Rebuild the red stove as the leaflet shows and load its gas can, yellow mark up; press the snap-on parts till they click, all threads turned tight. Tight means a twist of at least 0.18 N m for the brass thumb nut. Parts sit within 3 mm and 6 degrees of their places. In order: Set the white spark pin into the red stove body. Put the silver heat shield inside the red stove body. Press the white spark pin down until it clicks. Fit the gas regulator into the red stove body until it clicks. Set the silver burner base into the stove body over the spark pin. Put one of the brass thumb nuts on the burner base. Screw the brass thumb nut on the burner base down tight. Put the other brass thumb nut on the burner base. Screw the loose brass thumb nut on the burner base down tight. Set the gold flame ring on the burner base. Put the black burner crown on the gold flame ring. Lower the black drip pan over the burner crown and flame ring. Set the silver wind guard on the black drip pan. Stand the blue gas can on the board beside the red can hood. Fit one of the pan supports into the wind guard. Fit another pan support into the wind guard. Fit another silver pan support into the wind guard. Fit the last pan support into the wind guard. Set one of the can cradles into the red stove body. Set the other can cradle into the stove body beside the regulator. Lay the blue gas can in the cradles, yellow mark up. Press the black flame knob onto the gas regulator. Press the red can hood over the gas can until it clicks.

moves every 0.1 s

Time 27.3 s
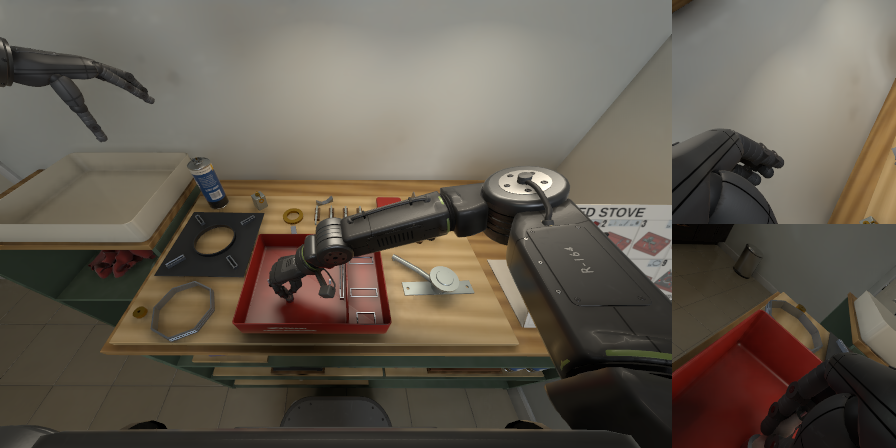C548 R471626308492600496400492501000t512533603i520542604m505548605r492536547l482535543e568560310 L410542348516595526449531419081t513510603i518411604m503410605r489410602l476412586e374537253 E500548

Rt505529483
Rt505527485i496487493
hold
R498511500
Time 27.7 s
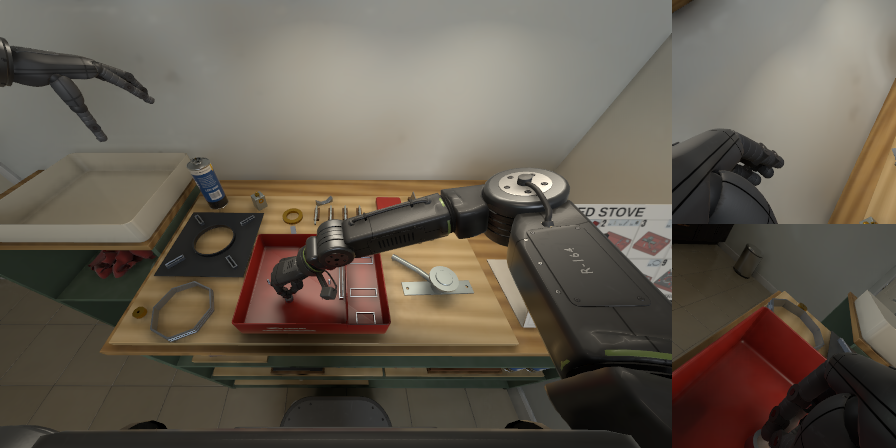C548 R472627307492600496400492501000t512538600i519537603m503546604r492536547l482535543e568560309 L410542348516595526449531419081t513510603i518411604m503410605r489410602l476412586e373537253 E500548

hold
Rt505520490i498493496m501490494r500500501l500500501
Rt503506498i500503500m501499498r500498502
Rt502489504i502516503m501510502r500499505l501499504
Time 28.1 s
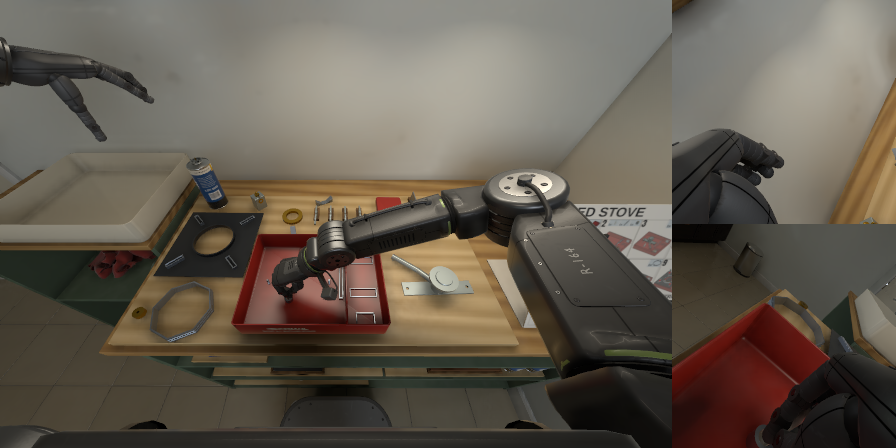C548 R472628308492600496400492502000t510539600i517537602m503543603r492535548l482535543e568560309 L410542347516595526449531419081t513510603i518411604m503410605r489410602l476412586e373537252 E500548

Rt502482504i502520503m501515502r500498507l501498506
Rt503482504i502523504m502516503
Rt503488502i502528504m502518504
Ri502529504m503518505r500500502
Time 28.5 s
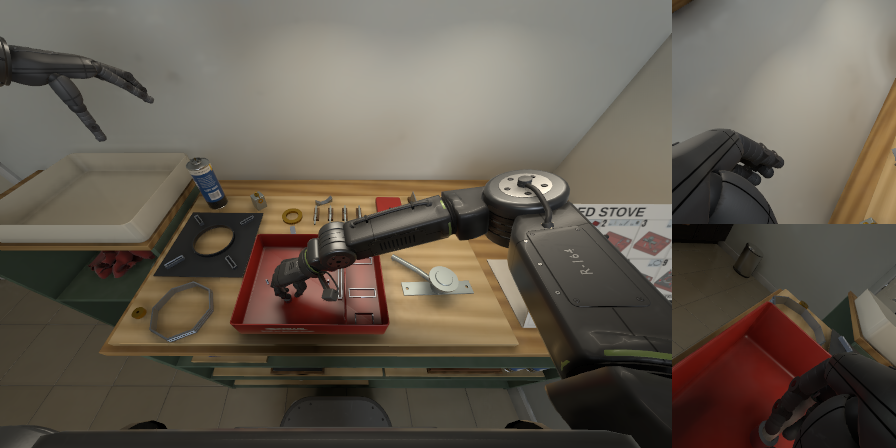C548 R472628307492600496400492501012t512522604i519543601m503549601r492533554l482533549e568561309 L410541347516595526449530419081t513510603i518411604m503410605r489410602l476412586e373537252 E500548

Ri501530504m504518505l500500501
Ri500531504m504518505
Ri500532504m505518506
Ri500534504m505518506
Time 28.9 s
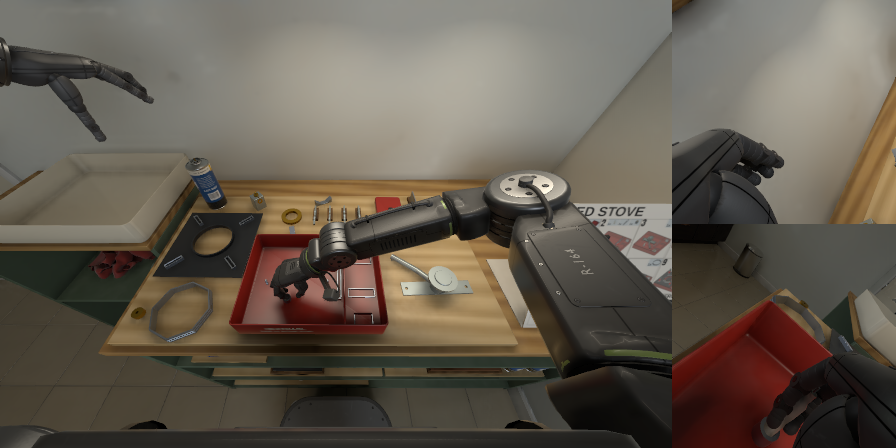C548 R472628307492600496400492501016t513521604i520547601m503553602r492534555l482533550e567561309 L410541347516595526449530419081t513510603i518411604m503410605r489410602l476412586e372537252 E500548

Ri500536503m506519506
Ri500538503m506520506
Ri499539502m507520506
Ri498540501m507520505
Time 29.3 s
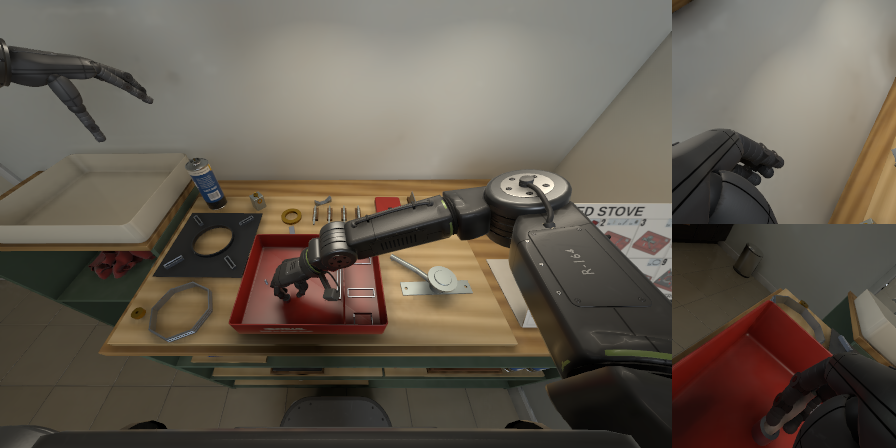C548 R472628307492600496400492501020t513521604i521553604m504554603r492534555l482533550e567561309 L409541347516595526449530419081t513510603i518411604m503410605r489410602l476412586e372537252 E500548

Ri495536499m508521505
Ri498493500m500498499
Ri499476501m497487497
Ri501473501m497485497
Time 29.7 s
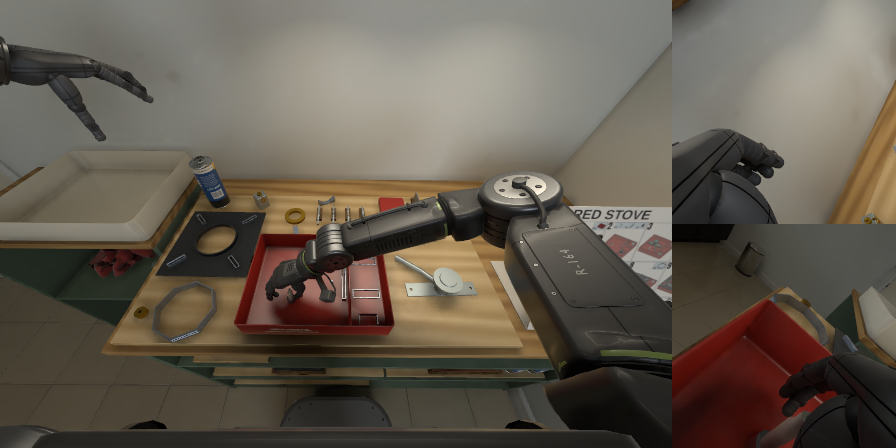C548 R472630307493600495400493502042t513521604i519581605m508570608r492534555l482533550e569561308 L410542347517595526449531419081t513510603i518411604m503410605r489410602l476412586e376537251 E500548

Ri500483499m498491498
hold
R499499499t500499501i500498500m499497500
R499490499t500498500i500501500m499499499
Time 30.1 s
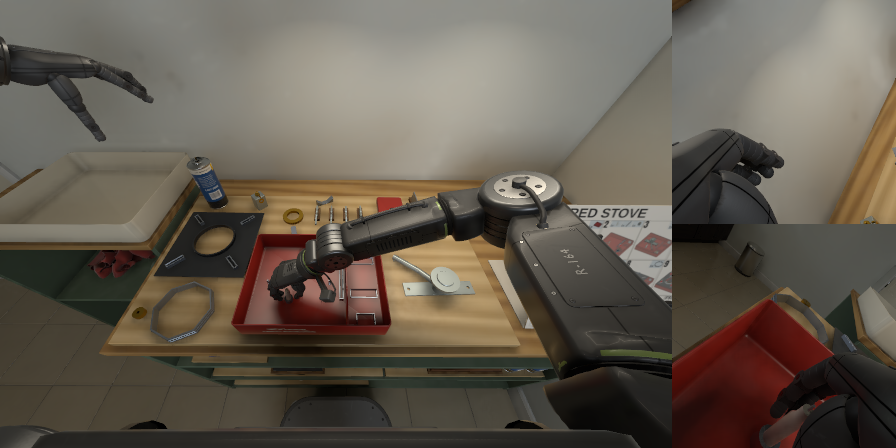C548 R472629307493600495400493501024t513521604i519558605m506558605r492534555l482533550e568561309 L410542347517595526449531419081t513510603i518411604m503410605r489410602l476412586e375537252 E500548

R501480499t501508498i500496499m499494498r500500499l500500499
R502473499t500503500i500498500m500499500r500501500l500500501
R504470500t501509498i500497499m500497499l501500500e505479500
R510466505502500500500t502519494i499492498m500492497r500500498l500500498
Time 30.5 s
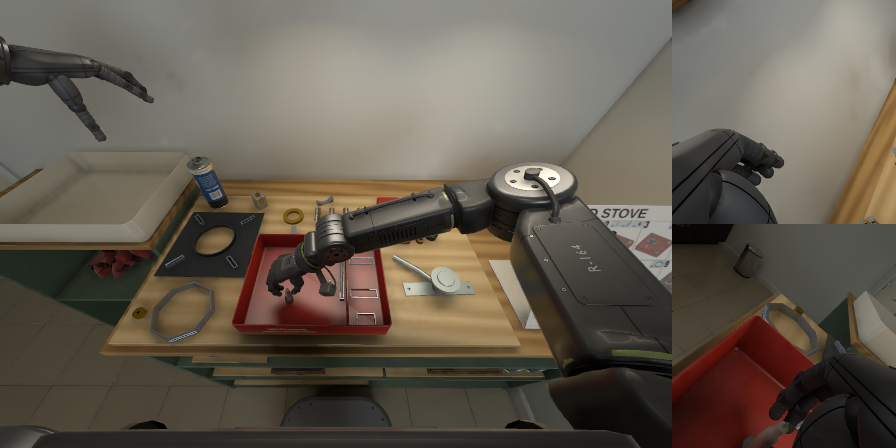C548 R472623307493600495400493502018t513525604i519556605m505554605r492534555l482533550e569557309 L410542347516595526449531419081t513510603i518411604m503410605r489410602l476412586e375537252 E500548

R518463512504500499500t500501500i501500500m500499500r500499500l501500500
R531472523505500499500t500508498i500496500m500496499r500500499l500500499
R543485533506500499500t498487504i501504502m500506503r500500501l500500501
R552495539506500499500r500500501
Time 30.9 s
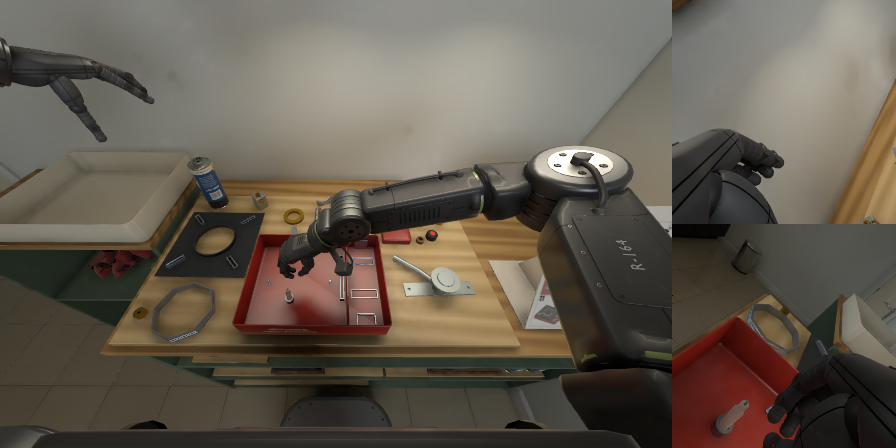C548 R481612314494600501400494501006t513533602i520553605m505551604r492534554l482533549e579550306 L410542347517595526449531419081t513510603i518411604m503410605r489410602l476412586e375537252 E500548

R555499541506500498500l500500501
R555500541506500498500m500502500e535504483
R554500541507500498500
R554500541507500498500
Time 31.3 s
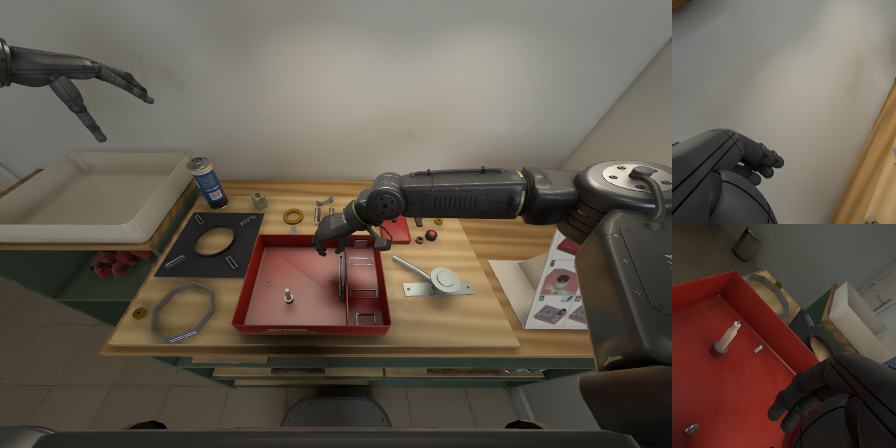C548 R499612329495600508400495501020t512523605i520555605m505555605r492534555l482533550e591552300 L410542347517595526449531419081t513510603i518411604m503410605r489410602l476412586e374537251 E500548

R554500541507501498500
R554500541506501499500
R554500541506500499500
R554500541507500498500e514506489
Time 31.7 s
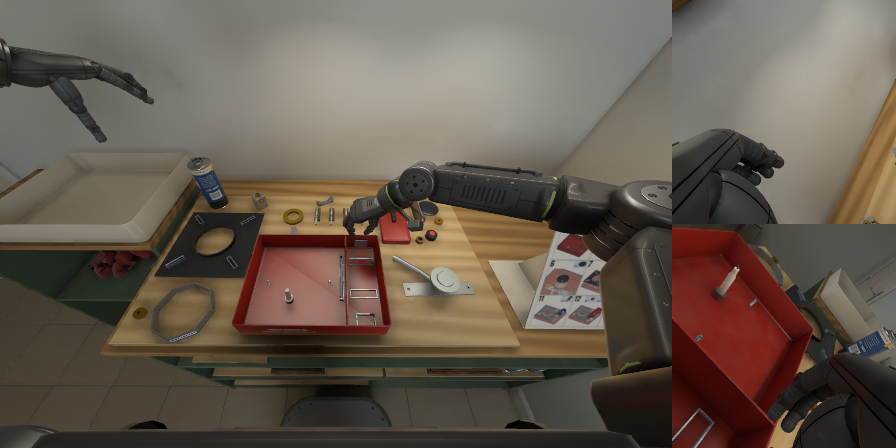C548 R518612343497599515400496501020t512523605i520555605m505556605r492534555l482533550e600556294 L410542347517595526449531419081t513510603i518411604m503410605r489410602l476412586e374537251 E500548

R554500541507500498500e510505492
R554499541507501498500e507505494 Le501497500
R554499541507500498500e504508496
R555499541507500498500e500507500
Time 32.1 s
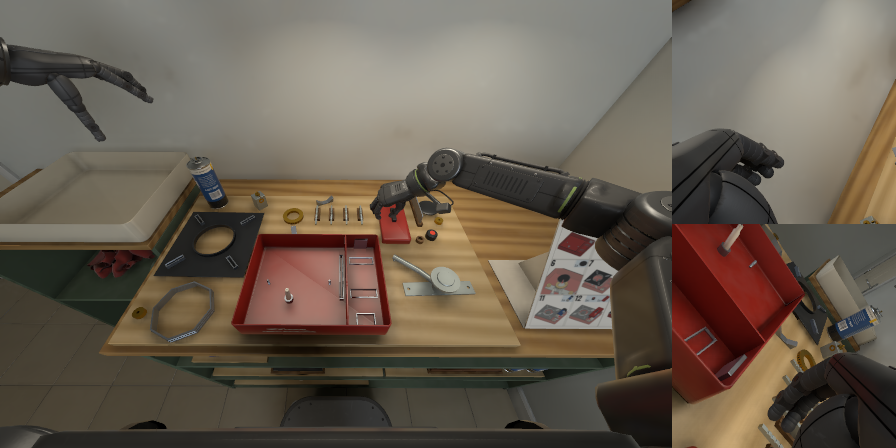C548 R536612358499597523400498501020t512523605i520555605m505556605r492534555l482533550e603557291 L410542347517595526449531419081t513510603i518411604m503410605r489410602l476412586e374536251 E500548

R554501540507501498500e497509502
R554500541507501499500e493509505
R552502540507501499500e488509510
R548510536507500498500e484512512
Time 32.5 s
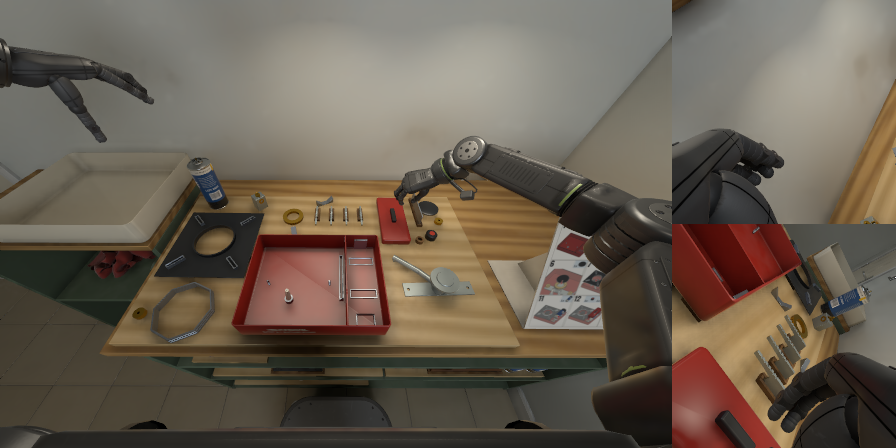C548 R552612371500596529400499501020t512523605i520555605m505556605r492534555l482533550e602561292 L410542347517595526449531419081t513510603i518411604m503410605r489410602l476412586e374537251 E500548

R540519530506500498500e481514512
R527526520505501498500e483516511
R514528510e487515507
R504520503
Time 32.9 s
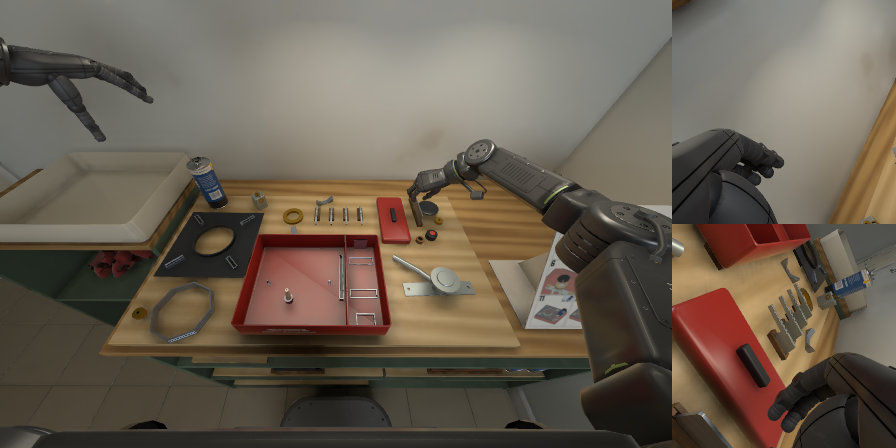C548 R566620381501594535400500502020t512523605i520555605m505556605r492534555l482533550e596565295 L410542347516595526449531419081t513510603i518411604m503410605r489410602l476412586e374536251 E500548

hold
hold
hold
hold
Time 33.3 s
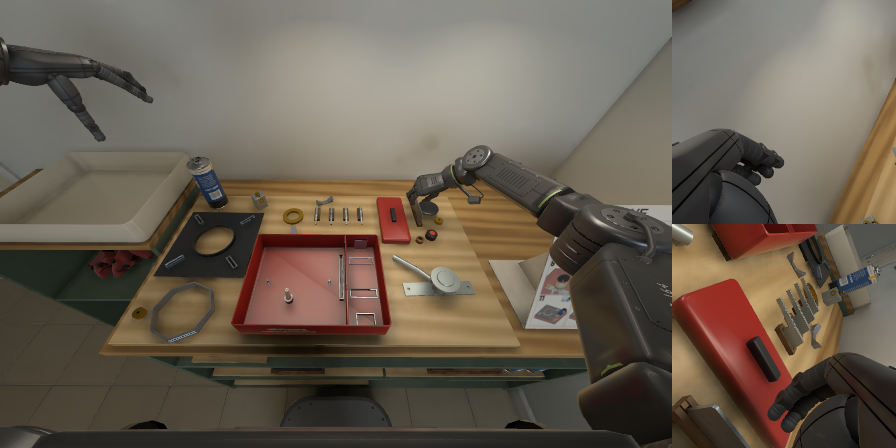C548 R566622381502593536400501502020t512523605i520555605m505556605r492534555l482533550e596566296 L410542347516595526449531419081t513510603i518411604m503410605r489410602l476412586e374536251 E500548

R502506499501499501500
R505513499501498501500
R505519499
R503519499
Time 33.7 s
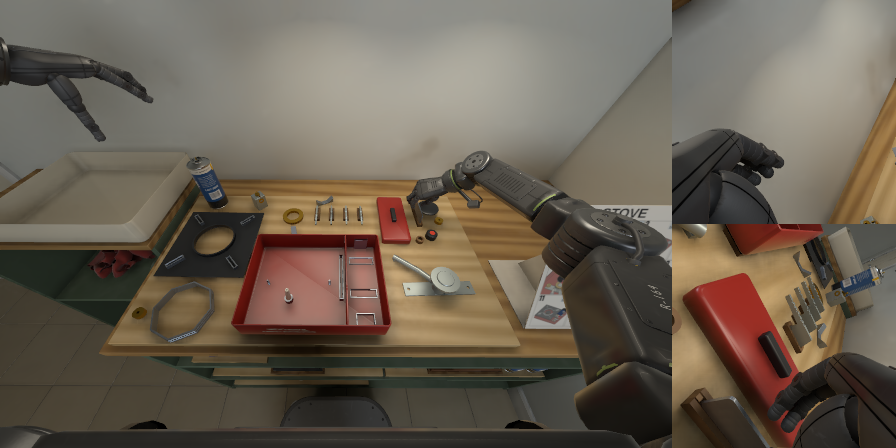C548 R567627382500593536400500500020t512523605i520555605m505556605r492534555l482533550e595569296 L410542347516595526449531419081t513510603i518411604m503410605r489410602l476412586e374536251 E500548

R501513498
hold
R500502498
hold
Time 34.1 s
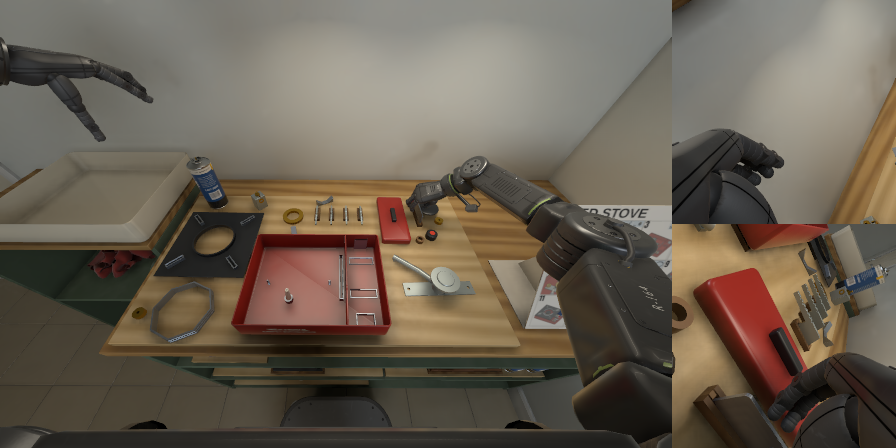C548 R567629381500593537400500500020t512523605i520555605m505556605r492534555l482533550e594571296 L410542347516595526449531419081t513510603i518411604m503410605r489410602l476412586e374536251 E500548

hold
hold
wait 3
R500491498
R500483499
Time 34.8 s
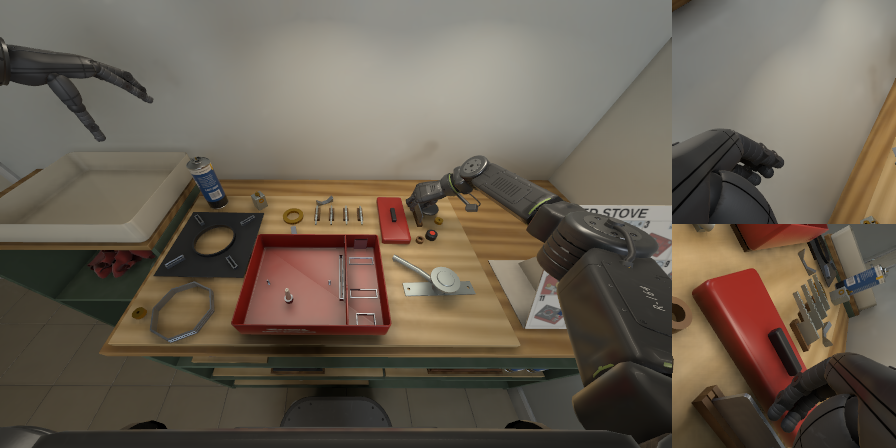C548 R567628381500593537400500500020t512523605i520555605m505556605r492534555l482533550e594570296 L410542347516595526449531419081t513510603i518411604m503410605r489410602l476412586e374536251 E500548

R501477499
R501478498
R501484498
hold
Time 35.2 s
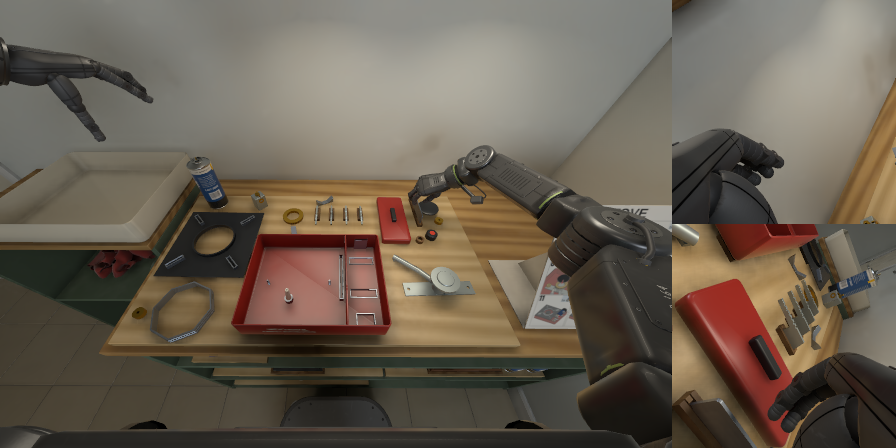C548 R567622381501593537400501500020t512523605i520555605m505556605r492534555l482533550e596567295 L410542347517595526449531419081t513510603i518411604m503410605r489410602l476412586e374536251 E500548

R500497499
hold
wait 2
R501507498
R502514498501500501500
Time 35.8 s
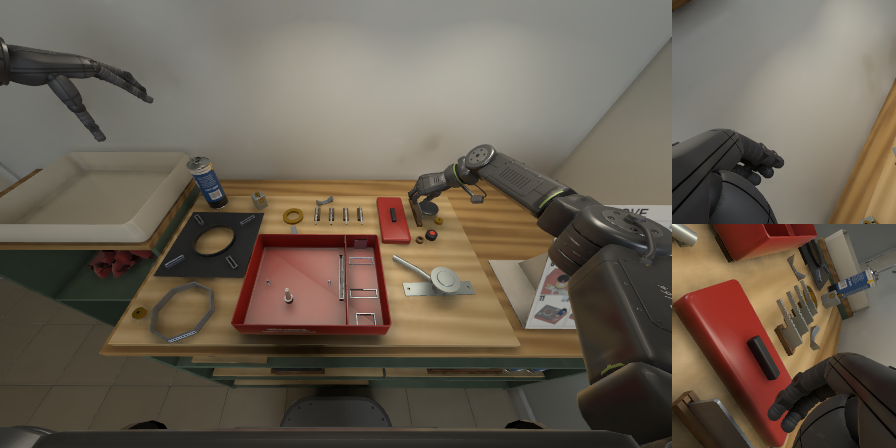C548 R567622381501593537400500500020t512523605i520555605m505556605r492534555l482533550e596567295 L410542347516595526449531419081t513510603i518411604m503410605r489410602l476412586e374536251 E500548

R502520499
R502520499
R501514499
hold
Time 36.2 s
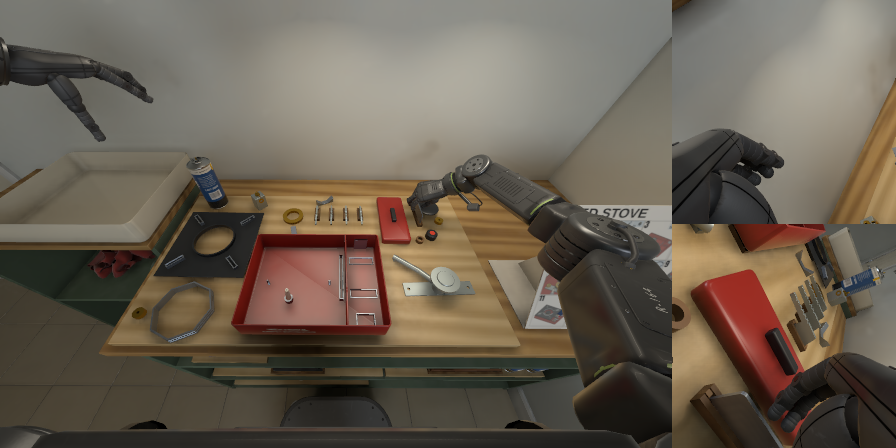C548 R568628381500593537400499500020t512523605i520555605m505556605r492534555l482533550e594571296 L410542347516595526449531419081t513510603i518411604m503410605r489410602l476412586e374536251 E500548

hold
hold
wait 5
Rt500507500i500494500m500495500
hold
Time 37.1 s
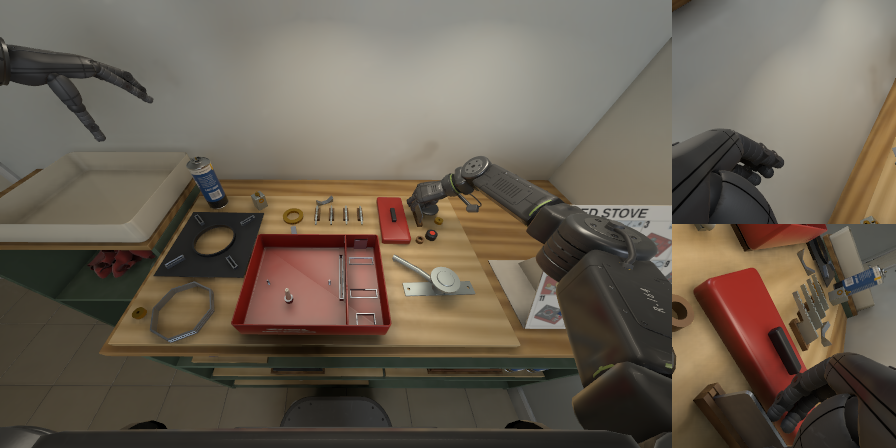C548 R568629382500593537400500500015t512525605i520553606m505554605r492534555l482533550e594571296 L410542347516595526449531419081t513510603i518411604m503410605r489410602l476412586e374536251 E500548

Rt500507500i500494500
Rt500506500i500494500m500495500
Rt500506500i500494500m500495500
Rt500506500i500494500
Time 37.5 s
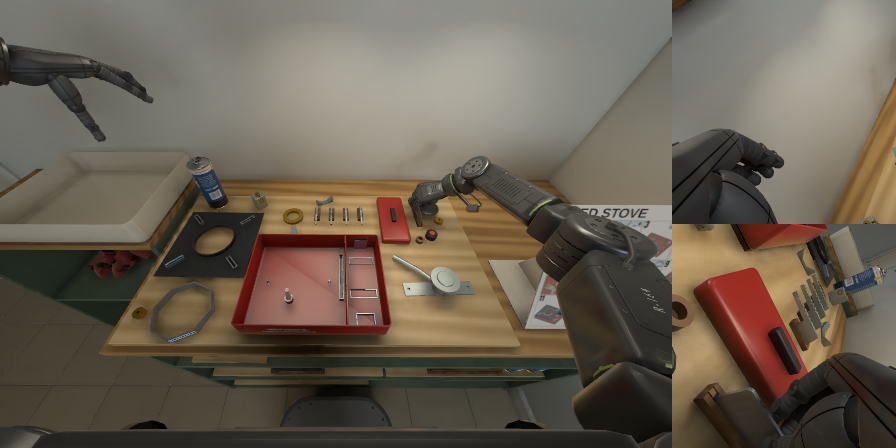C548 R568629382500593537400500500002t512532605i520546606m505547605r492534555l482533550e594571296 L410542347516595526449531419081t513510603i518411604m503410605r489410602l476412586e374536251 E500548

Rt500505499i500495499m500495500
Rt500501499i499498499m500495500
Rt501506498i499496498m500499499
Rt501511496i498495498m500499498r500500499l500500499
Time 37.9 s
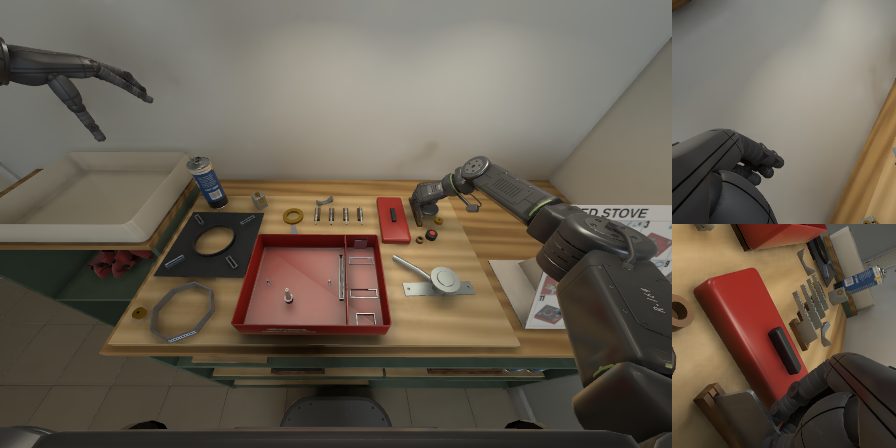C548 R568629382500593537400500500000t512532605i520545606m505545606r492534555l482533550e594571296 L410542347517595526449531419081t513510603i518411604m503410605r489410602l476412586e374536251 E500548

Rt502517495i498493498m500497497r500500497l500500498
Ri498492498l501500498
Ri498491497m500494497l501500498
Rr500500498l501501498
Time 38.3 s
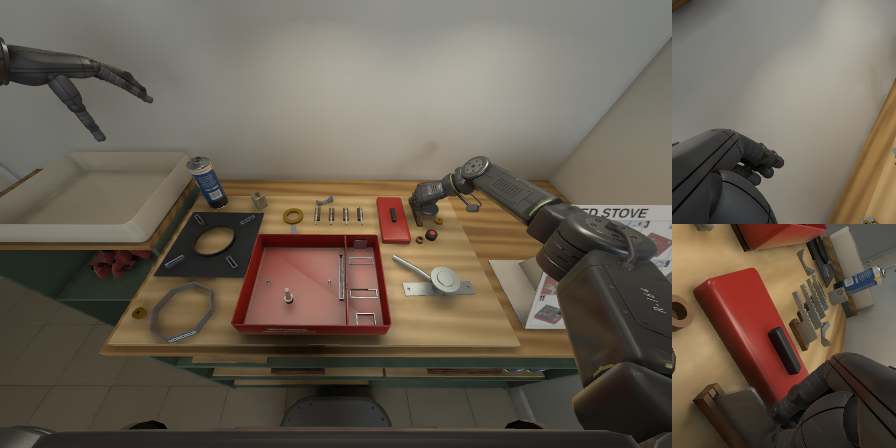C548 R568629382500593537400500500000t512535605i521545606m506547605r492533553l483533548e594571296 L410542347516595526449531419081t513510603i518411604m503410605r489410602l476412586e374536251 E500548

Rr500500498
hold
Rr500500498l500500498
hold
R501498498
R501490498r500501498l500500498e502492500
R501481498
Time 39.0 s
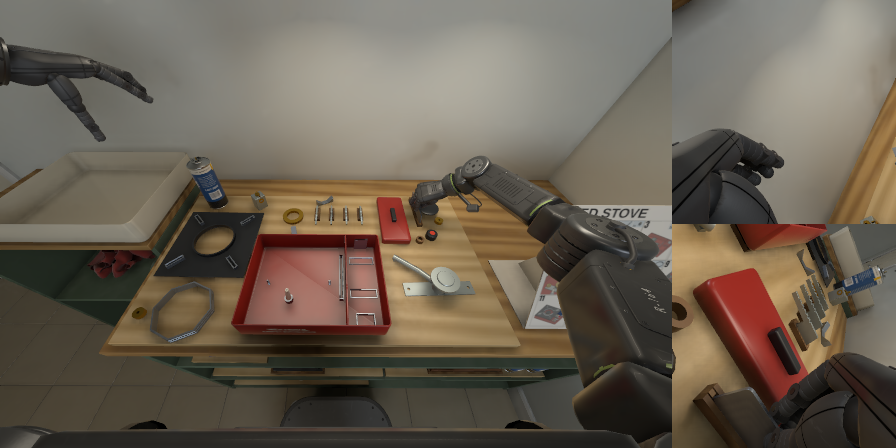C548 R568628381500593537400500500000t512535605i521545606m506546605r492534550l482533545e594571296 L410542347517595526449531419081t513510603i518411604m503410605r489410602l476412586e374536251 E500548

R500472498
R500466498500500499500
R499456498i498492497m499494497r499501499l500501499
R499446497500500499500
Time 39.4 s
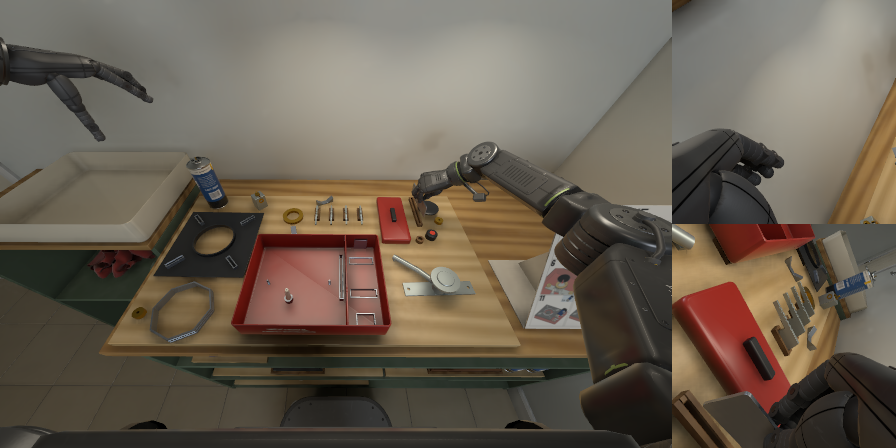C548 R568617381501593537400500500000t512534605i521544606m506546605r492535548l482534543e598565295 L410542347516595526449531419081t513510603i518411604m503410605r489410602l476412586e374536251 E500548

R498438497500500499500e506470499
R496434495500500498500e506467498
R491436490500500498500e506467496
R483442482500500498500e509472493
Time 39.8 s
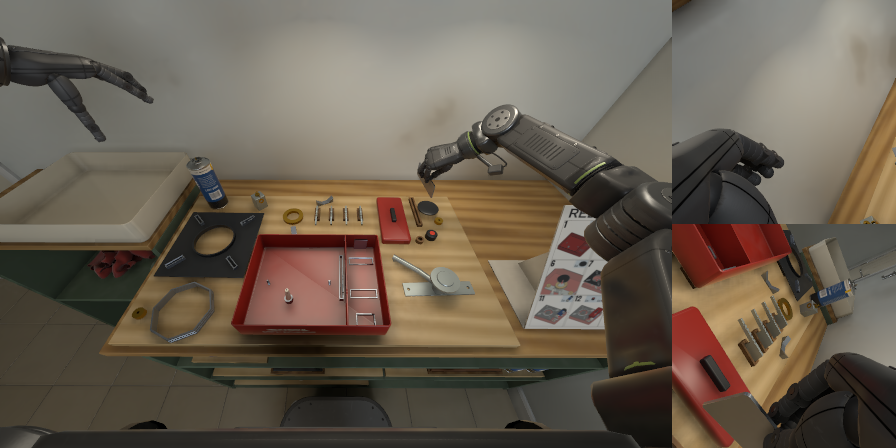C548 R567599380502593537400502501000t512534605i521544606m506546605r491535547l482534543e601554293 L410542347516595526449531419081t513510603i518411604m503410605r489410602l476412586e374536251 E500548

R472455471500500498500e514477487
R462470462500500498500e516483484
R456485456500500498500e515486484
R453494453
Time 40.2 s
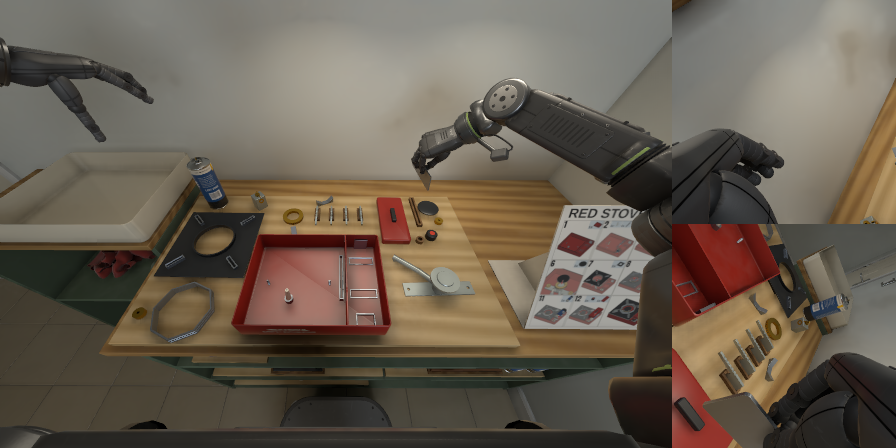C548 R555584369506592538400506501000t512534605i521544606m506546605r491535547l482534543e606547288 L410542347517595526449531419081t513510603i518411604m503410605r489410602l476412586e374536251 E500548

R452499452499499499500
R451500452499499499500
R452500452
R451500452500500499500
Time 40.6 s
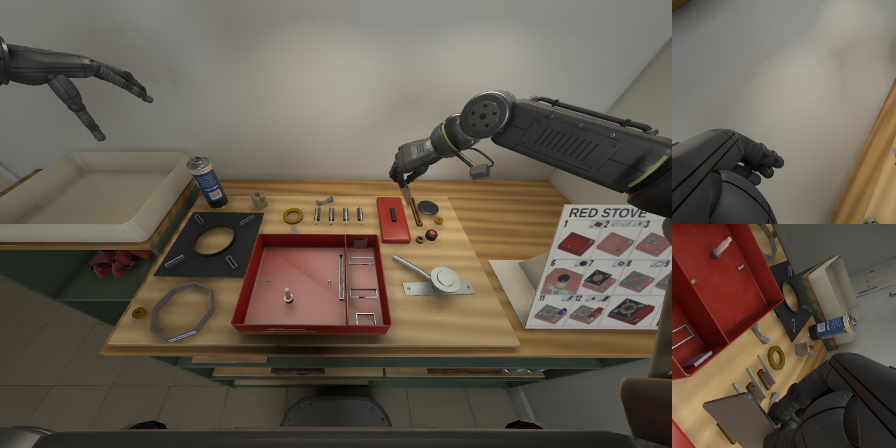C548 R538583354507592538400508501000t512534605i521544606m506546605r491535547l482534543e608544285 L410542347517595526449531419081t513510603i518411604m503410605r489410602l476412586e374536251 E500548

R451500451500500499500e492486505
R451501451
R452500452499500499500
R452501452499499499500
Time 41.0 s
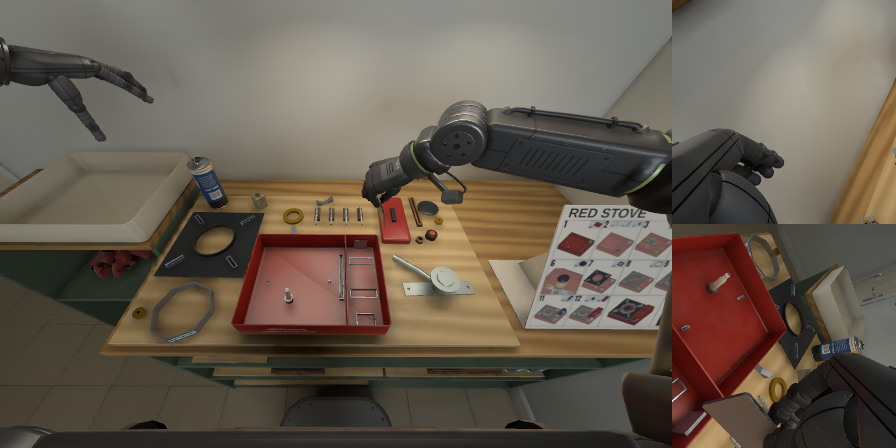C548 R521583337509592538400510501000t512534605i521544606m506546605r491535547l482534543e605539287 L410542347516595526449531419081t513510603i518411604m503410605r489410602l476412586e374536251 E500548

R453506453499499498500
R456514455
R463530462500500498500e471499522
R473544471e472510521
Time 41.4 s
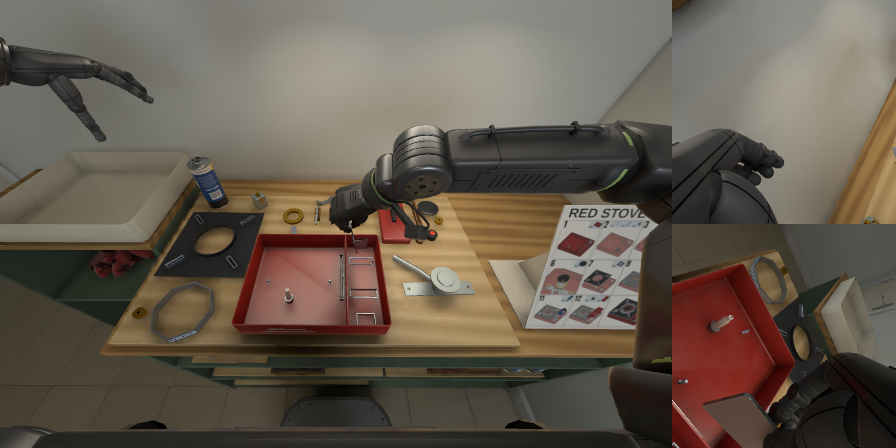C548 R506588323512592538401512501000t512534605i521544606m506546605r491535547l482534543e597536294 L410542347517595526449531419081t513510603i518411604m503410605r489410602l476412586e375536251 E500548

R483556482500500498500t503515494r500501499l500501500e478522520
R492561489e484531516
R497557494500500499500
R499550496
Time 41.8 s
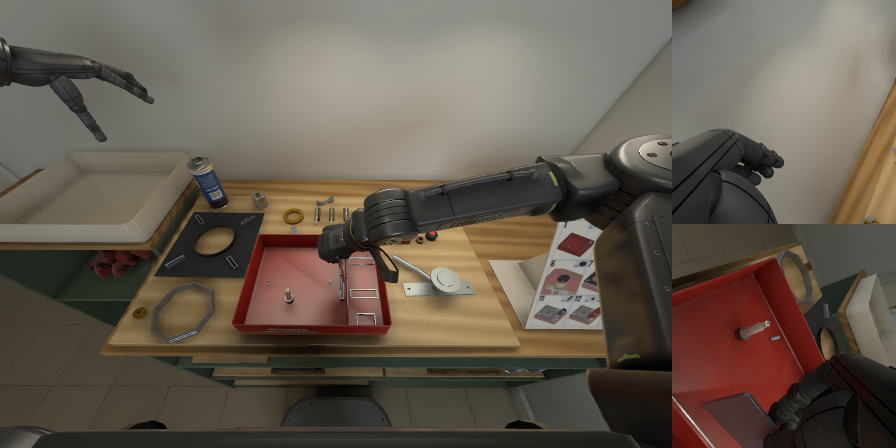C548 R501608318514592537401515501000t512535605i521544606m506547605r491536547l482535543e590545300 L410542347516595526449531419081t513510603i518411604m503410605r489410602l476412586e375536251 E500548

R500541497
R500533498
R501521499
R501510499
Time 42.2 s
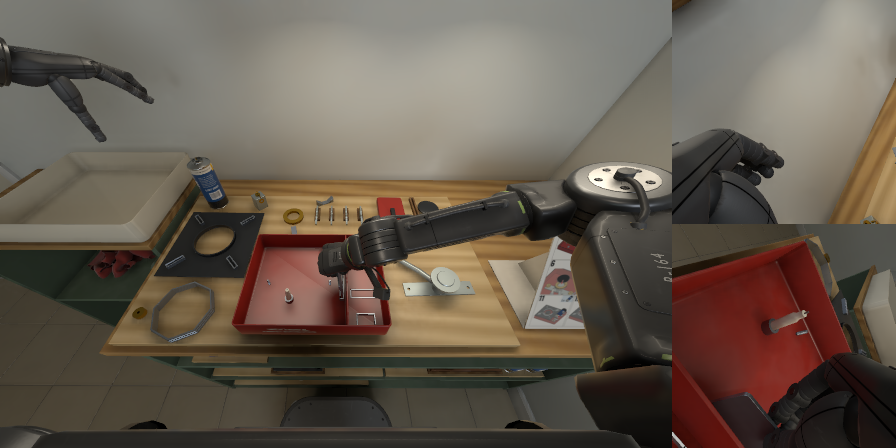C548 R501620318514592537401515501000t512535605i521544606m506546605r491536547l482535543e589553301 L410542347517595526449531419081t513510603i518411604m503410605r489410602l476412586e374536251 E500548

R501503499500500500500
hold
R501499499
hold
R501498499500501500500
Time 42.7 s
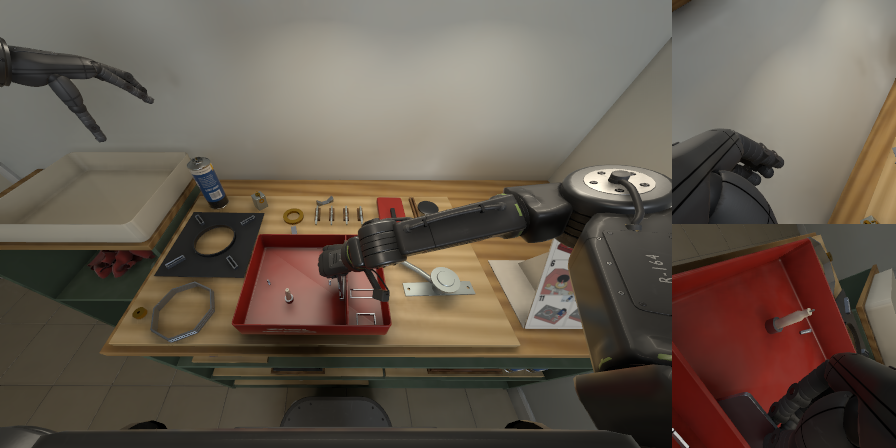C548 R501621318514592537401515501000t512535605i521544606m506546605r491536547l482535543e589554301 L410542347517595526449531419081t513510603i518411604m503410605r489410602l476412586e375536251 E500548

R501497499501504500500
R501497499501506499500
R501498499502509499500
R501499499502508499500
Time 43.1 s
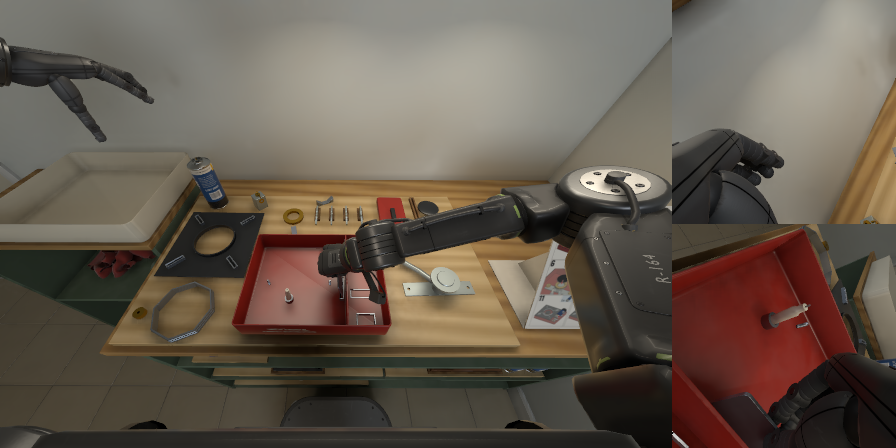C548 R501621318518591537402516509000t512535605i521544606m506546605r491536547l482535543e588555302 L410542347517595526449531419081t513510603i518411604m503410605r489410602l476412586e374536251 E500548

hold
hold
hold
hold
R501503499
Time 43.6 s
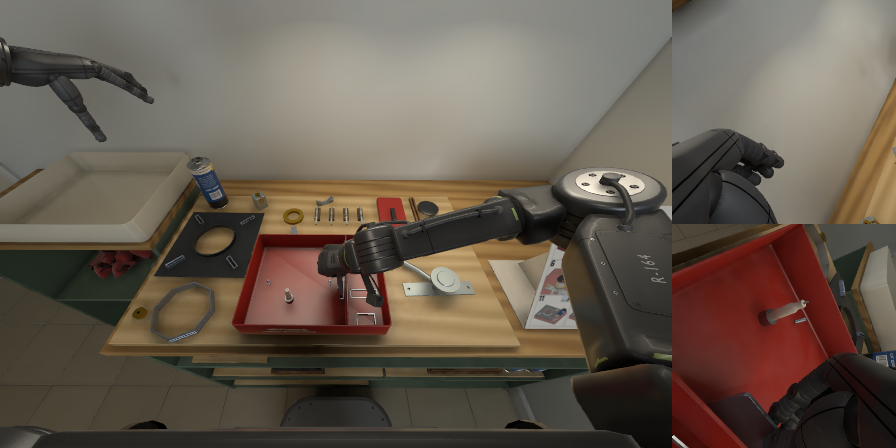C548 R501621318519591537402516512000t512535605i521544606m506546605r491536547l482535543e587555302 L410542347517595526449531419081t513510603i518411604m503410605r489410602l476412586e374536251 E500548

R501507499
R501510499
R501510499
R501507499
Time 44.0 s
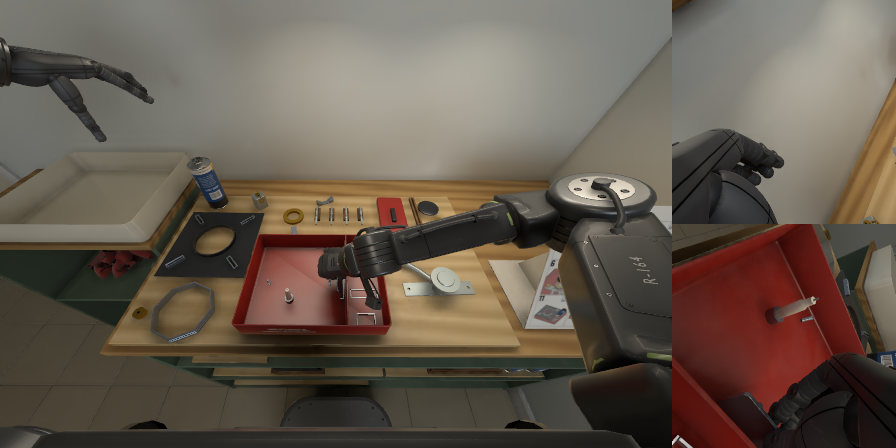C548 R501624318519591537402516512000t512535605i521544606m506547605r491536547l482535543e587557302 L410542347517595526449531419081t513510603i518411604m503410605r489410602l476412586e375536251 E500548

hold
hold
hold
Rt501500500i500502501m500503500l501500500
Rt501500500
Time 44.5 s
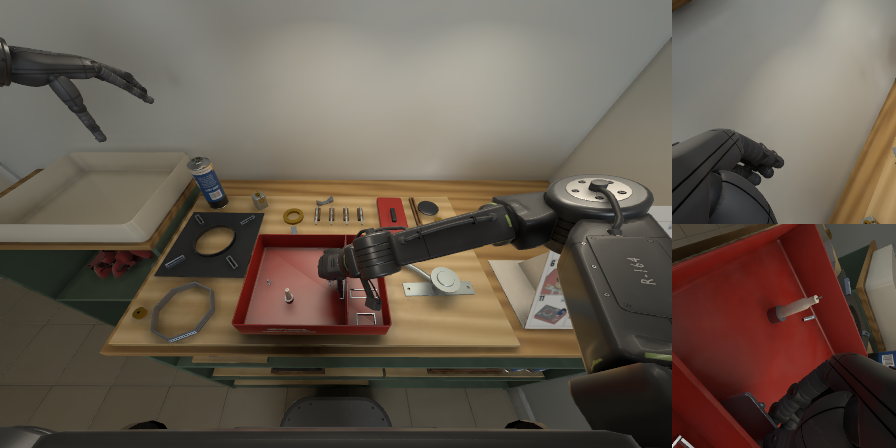C548 R501624318519591537402516512000t512534605i521545606m506547605r491536547l482535543e587558302 L410542347517595526449531419081t513510603i518411604m503410605r489410602l476412586e374536251 E500548

Rt500501500i500503501
Rt500501500i500503501m501503500
hold
Rm500503500
Ri501502501m500503500
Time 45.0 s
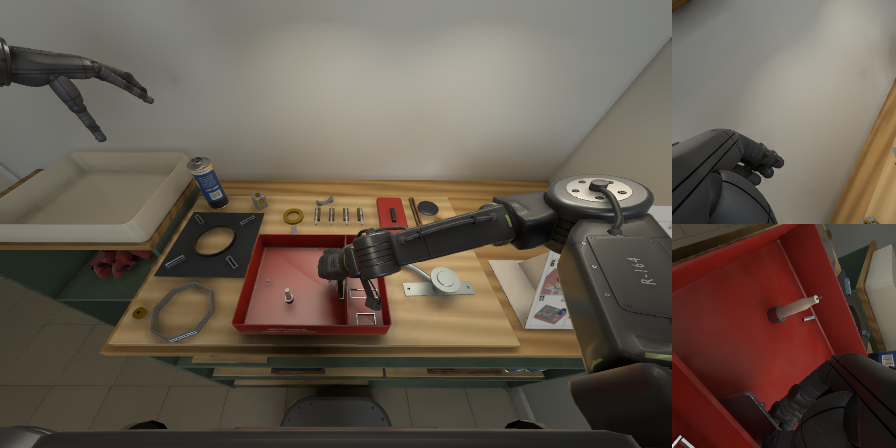C548 R501624318519591537402516512004t512534605i521548607m506551605r491536547l482535542e587558302 L410542347517595526449531419081t513510603i518411604m503410605r489410602l476412586e374536251 E500548

hold
Ri501502501m500503500
Ri500502500m500503500
Ri500502500
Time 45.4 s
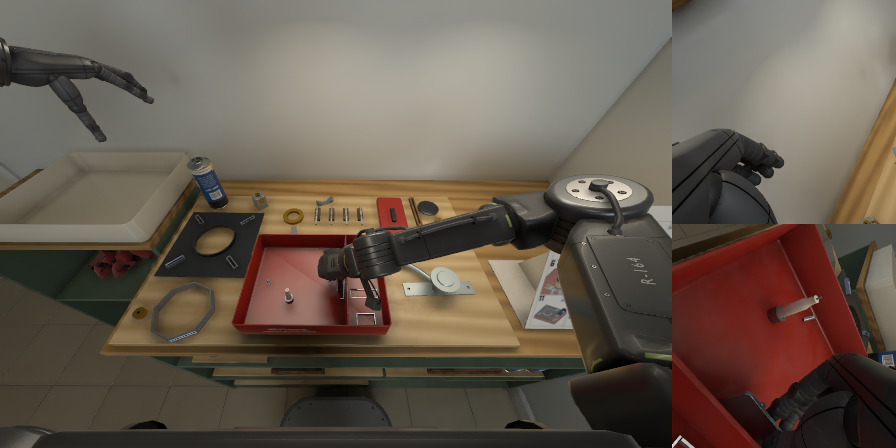C548 R501624318519591537402516512006t512534605i522550608m506555605r491536547l482535542e587558302 L410542347517595526449531419081t513510603i518411604m503410605r489410602l476412586e374536251 E500548

hold
Ri501502501
hold
R501497499
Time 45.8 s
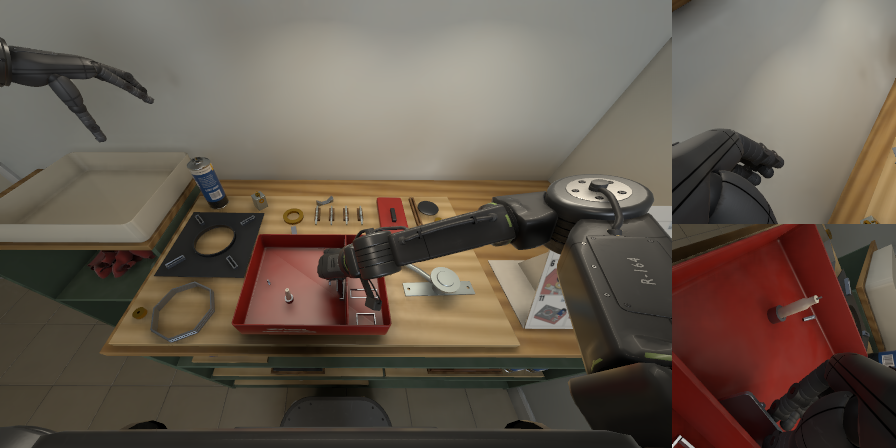C548 R501624318519591537402516512007t512533605i522549607m506556605r491536547l482535542e587558302 L410542347517595526449531419081t513510603i518411604m503410605r489410602l476412586e374536251 E500548

R500493499i500502500
R498489499i500502500
R497487499i500502500
R498488499i501502500
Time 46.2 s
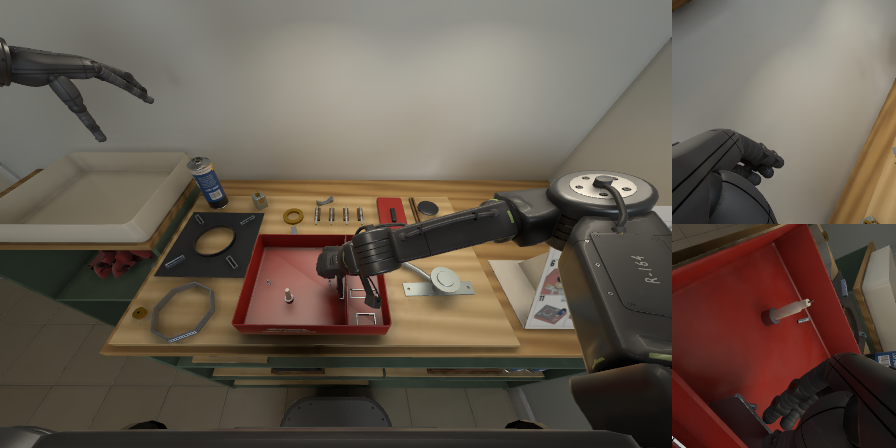C548 R501622318519591538402516512007t512534605i522552607m506556605r491536547l482535542e587556302 L410542347517595526449531419081t513510603i518411604m503410605r489410602l476412586e374536251 E500548

Ri500502500
Ri499503500m499500500
R501499499i499503500
Ri499503500m499500500
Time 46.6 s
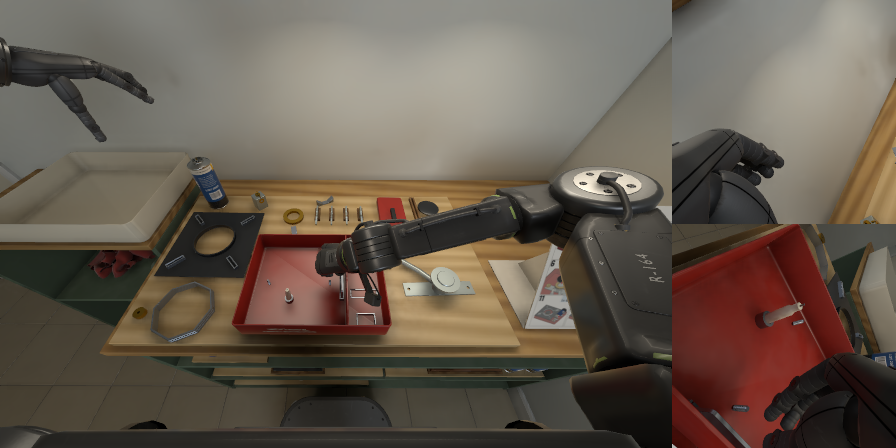C548 R500620318519591537402516512008t512534605i521555607m506556605r491536547l482535542e587555303 L410542347517595526449531419081t513510603i518411604m503410605r489410602l476412586e375536251 E500548

Ri499503500m499500500
Ri499503500m499500500
Ri499503500m499500500
Rt500498500i499496499m500496500r500499504l500499503
